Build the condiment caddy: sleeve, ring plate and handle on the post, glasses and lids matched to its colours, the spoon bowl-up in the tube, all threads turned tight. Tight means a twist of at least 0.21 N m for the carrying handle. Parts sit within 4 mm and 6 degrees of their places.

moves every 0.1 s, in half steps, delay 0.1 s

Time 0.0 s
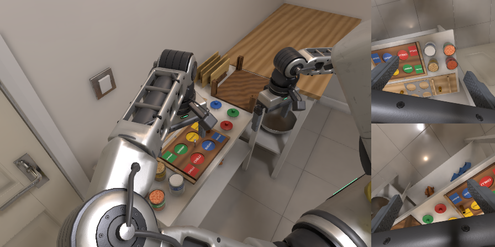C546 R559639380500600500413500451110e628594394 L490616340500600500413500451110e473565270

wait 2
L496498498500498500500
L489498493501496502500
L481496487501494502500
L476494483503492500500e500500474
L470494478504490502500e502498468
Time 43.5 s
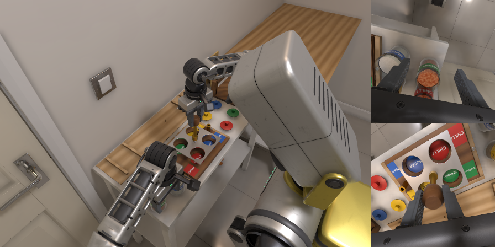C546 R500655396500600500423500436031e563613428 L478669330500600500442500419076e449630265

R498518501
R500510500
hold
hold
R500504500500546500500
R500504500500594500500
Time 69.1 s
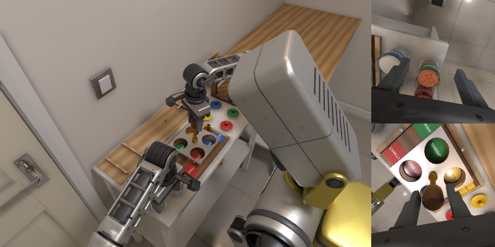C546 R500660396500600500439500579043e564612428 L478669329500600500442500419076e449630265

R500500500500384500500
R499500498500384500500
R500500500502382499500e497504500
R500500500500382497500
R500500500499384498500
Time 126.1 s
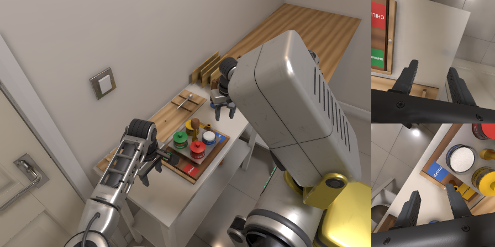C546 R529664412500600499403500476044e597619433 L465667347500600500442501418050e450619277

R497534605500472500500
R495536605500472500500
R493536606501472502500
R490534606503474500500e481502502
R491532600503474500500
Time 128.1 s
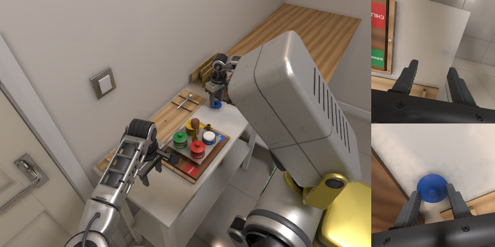C546 R527690462500600500423500436044e593628434 L465667347500600500442501418050e450619277

hold
hold
R500500500502500499460
R500500500502500499460
R500500500500500500466
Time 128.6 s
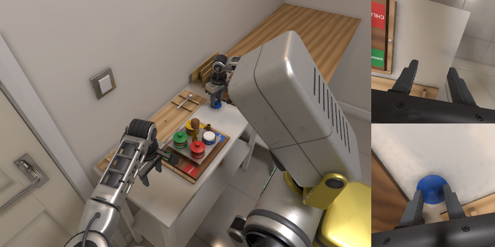C546 R527691462500600500423501436019e593628434 L465667347500600500442500418050e450619277

hold
hold
hold
R500484497
R499468493500498500500
R494464474500490500500
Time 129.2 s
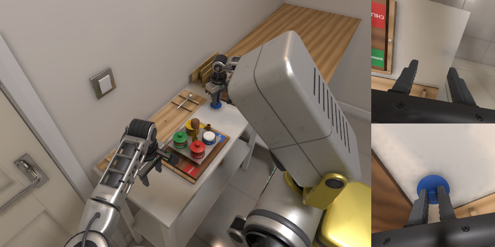C546 R527690462500600500423500436016e593628434 L465667347500600500442500418050e450619277

R488468450500482500500
R485466427500474500500
R482462411500468500500
R480462405499466498500
R480460405499468498500e487480500
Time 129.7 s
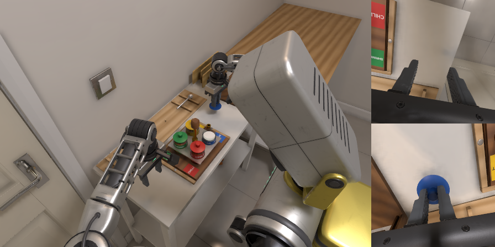C546 R524680447500600501437501423016e595625434 L465667347500600500442500418050e450619277

R480462405497468500500
R480462405498466501500
R480462405500466500500
R480462405499466498500
R479460407497466500500
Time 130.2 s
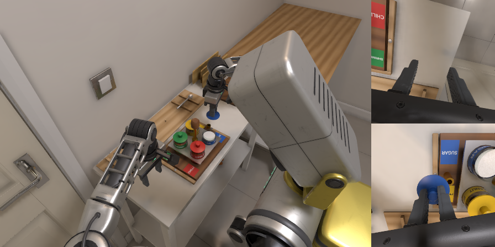C546 R519670421500600501464501407016e589621434 L465667347500600500442500418050e450619277

R482464411500468500500
R486480429500476500500e459482494
R488498448500482500500e471488495
R493518469497490500500
R497530487497496500500
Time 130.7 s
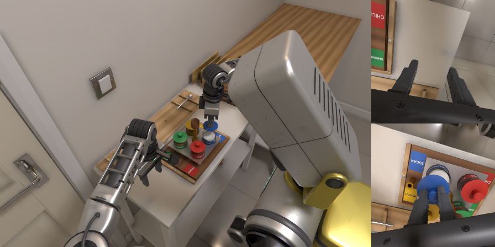C546 R514663400500600501489501401016e578616433 L465667347500600500442500418050e450619277

R499524498
hold
hold
hold
R500508500503500500500
R500516500
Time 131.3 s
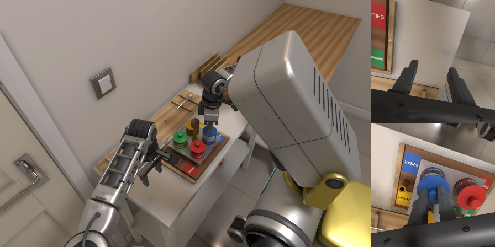C546 R514667398500600500491500400016e577618433 L465667347500600500442501418050e450619277

R500520500503500500500
R500516503
R501510502
hold
R500502500
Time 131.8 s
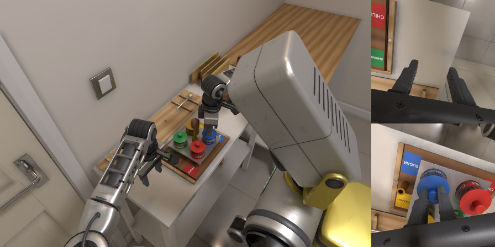C546 R514671399500600502491502400016e577620433 L465667347500600500442501418050e450619277

hold
R500502500500500500516
hold
hold
hold
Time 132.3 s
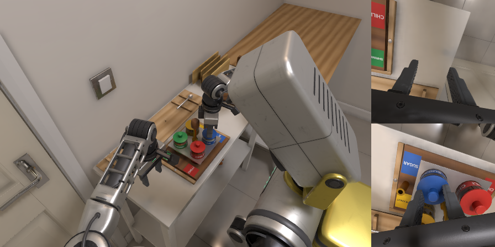C546 R514671399500600501490501400032e577620433 L465667347500600500442501418050e450619277

R500496500
R500478500
R500458500
R499454508497508500500
R498462523494518499500
R496482542492534499500
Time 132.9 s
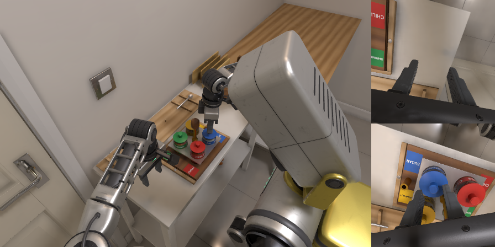C546 R514664399500600501488501401032e577617433 L465667347500600500442501418050e450619277

R493504558486548499496
R492518566485556497500
R491520569486558499500e524512504
R489520568484558500500e520506502
R486520568484558500500
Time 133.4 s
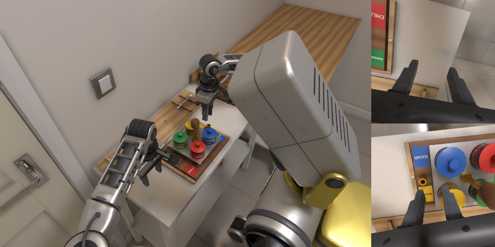C546 R512665414499599489447490416028e583619434 L465667347500600500442501418050e450619277

R483520568484558500500
R482520566486558499500
R477522567486560499500
R473520565484558500500
R469520564484558500500
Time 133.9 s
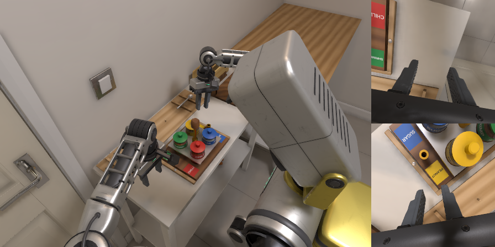C546 R507670433491597477411481459028e583622434 L465667347500600500442501418050e450619277

R466520563486558499500
R464520563486558499500
R462520564484558500500
R459520564484558500500
R459520564486558499500
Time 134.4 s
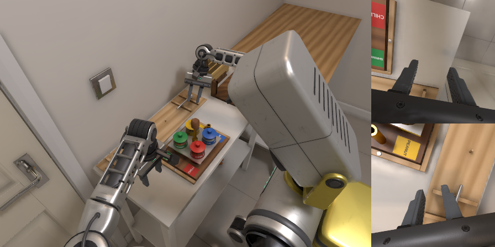C546 R498676450477593471403480514028e574626433 L465667347500600500442500418050e450619277

R461518557489552499500
R468516549490544500500
R480520532493528501500
R490524516497514500500
R498516507
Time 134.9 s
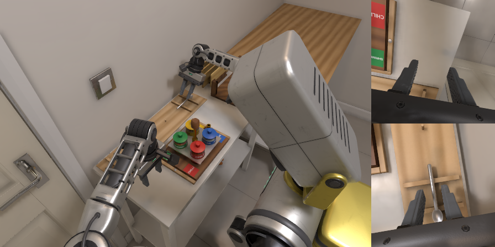C546 R489681464465590472418486556028e559630428 L465667347500600500442500418050e450619277

R500506503
hold
hold
R504514502500502500500
R507528502
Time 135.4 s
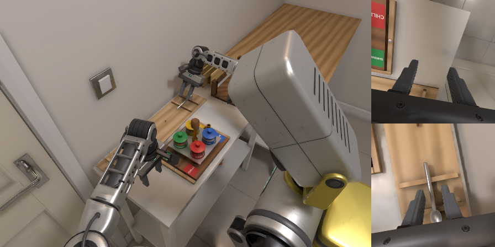C546 R488683465465590473419486557028e557631427 L465667347500600500442501418050e450619277

R504534502
R501530502
R500520500
hold
hold
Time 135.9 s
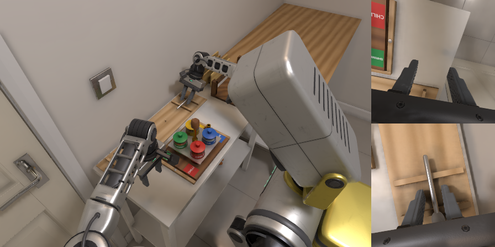C546 R489690465465590474420486558028e557634427 L465667347500600500442501418050e450619277

R500500500499500498472
hold
hold
hold
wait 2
R502482499500502500500
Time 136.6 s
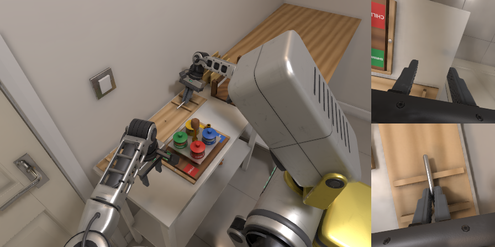C546 R489690465465590473420486558007e556634426 L465667347500600500442500418050e450619277

R503466497497506497500
R512466490493516485500
R522476480489528473500
R530480473484538464500
R536482468480542460500
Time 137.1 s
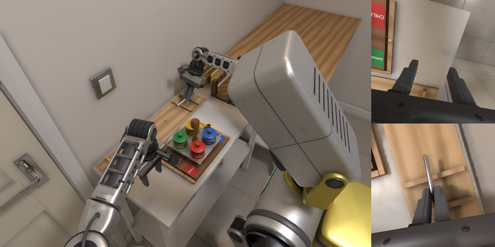C546 R492684463472592473427497568007e560630428 L465667347500600500442501418050e450619277

R535482467480544460500
R535484467480546460500
R534482465479546458500
R534482465479546458500
R531480465480544457500
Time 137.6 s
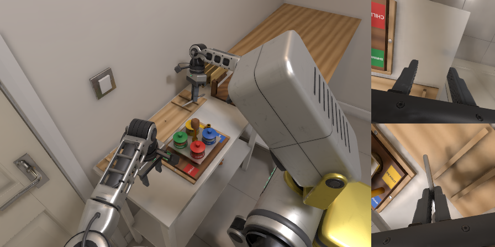C546 R501679454494593463466533588007e560627428 L465667347500600500442500418050e450619277

R529480463480544457500
R524480460482546458500e497494497
R523480461480546460500e503494500 Le500500500
R521478460480544460500
R519478459479544458500
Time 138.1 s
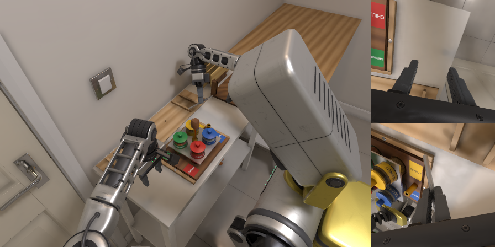C546 R509674444510583446521552583007e559625428 L465667347500600500442501419050e450619277

R514478457479546458500e515496506 Le501500502
R514480457482546458500e523490510
R512478457482546458500e527492511
R509476457479546458500
R506478457479546458500
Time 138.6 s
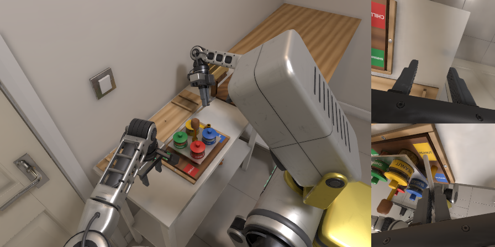C546 R513668432512567427571546554007e564624430 L465667347500600500442501418050e450619277

R503478456480544460500
R503478456482544458500
R504478458480546457500
R503480462481544461500
R502486468484536467500
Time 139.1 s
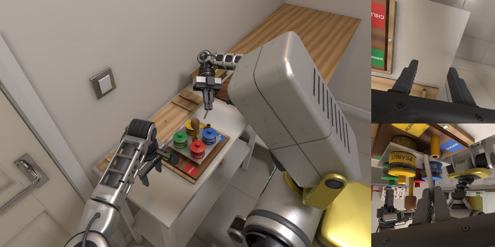C546 R514662420500549413598518511007e576624433 L465667347500600500442501418050e450619277

R501502479490524478500
R501516489494512489500
R500514497
R500506500
hold
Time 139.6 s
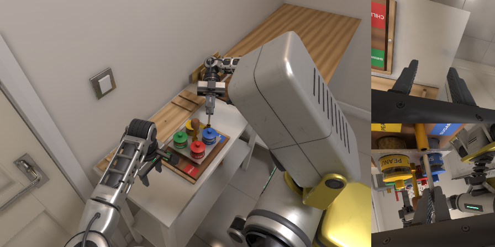C546 R515663415491542410600501490007e583625434 L465667347500600500442501418050e450619277

hold
R500508500500500497500
R500516503
R500520503
R500516500
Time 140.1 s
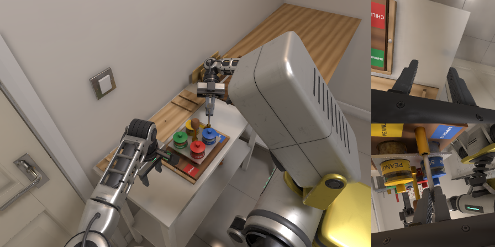C546 R515665416492542410600499490007e582625434 L465667347500600500442501418050e450619277

R500510500
hold
hold
hold
R500512500
R500524500
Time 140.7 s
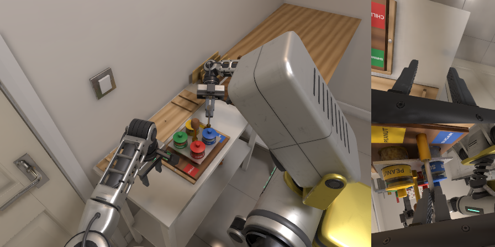C546 R515667416492543410600499490007e582626434 L465667347500600500442501418050e450619277

R500530500
R500530500
R500524500
R500516500
R500508500
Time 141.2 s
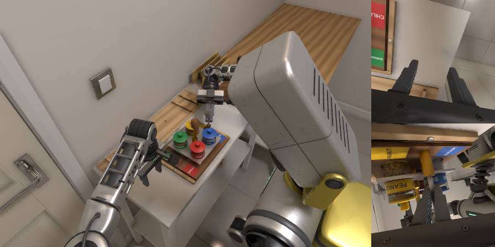C546 R515674416492542410600499491007e581629434 L465667347500600500442501418050e450619277

hold
hold
R500502500500500500527
hold
hold
